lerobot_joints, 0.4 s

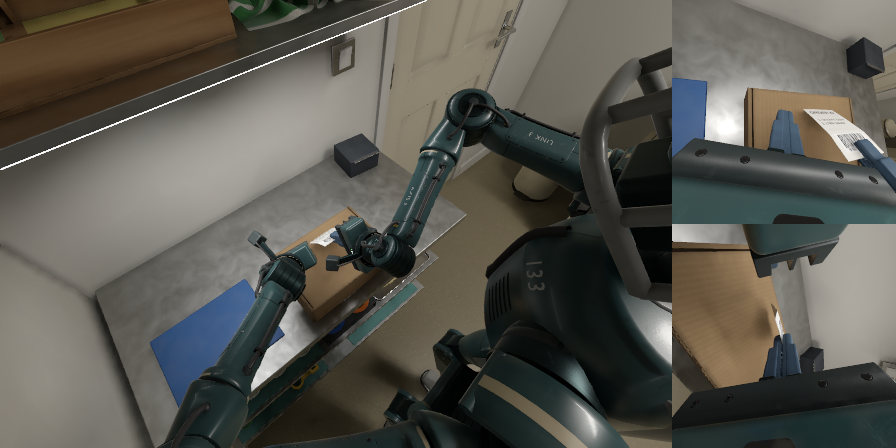R joints 96 -5 -111 103 44 -92 31, 460 70 180, 78 -8 -62, 61 -6 79, 0. L joints 100 56 -122 114 55 -29 66, 514 166 151, 55 -42 -72, -33 -90 27, 0. Torso joints 473. Base. Camera 166 344 788, 43 -40 -81, -70 -71 -2
{"right_j1.pos": 96.0, "right_j2.pos": -4.7, "right_j3.pos": -111.4, "right_j4.pos": 103.1, "right_j5.pos": 44.2, "right_j6.pos": -92.3, "right_j7.pos": 31.4, "right_grip.pos": 0, "left_j1.pos": 100.3, "left_j2.pos": 55.7, "left_j3.pos": -121.6, "left_j4.pos": 114.4, "left_j5.pos": 54.8, "left_j6.pos": -28.5, "left_j7.pos": 66.3, "left_grip.pos": 0, "t1.pos": 473.4, "forward.pos": 0.0, "left.pos": 0.0, "turn_left.pos": 0.0}

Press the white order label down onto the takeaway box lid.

{"right_j1.pos": 94.9, "right_j2.pos": -5.2, "right_j3.pos": -112.4, "right_j4.pos": 102.6, "right_j5.pos": 43.2, "right_j6.pos": -92.1, "right_j7.pos": 32.1, "right_grip.pos": 0, "left_j1.pos": 102.6, "left_j2.pos": 52.9, "left_j3.pos": -122.9, "left_j4.pos": 111.9, "left_j5.pos": 66.0, "left_j6.pos": -27.7, "left_j7.pos": 58.5, "left_grip.pos": 0, "t1.pos": 470.1, "forward.pos": 0.0, "left.pos": 0.1, "turn_left.pos": 0.0}
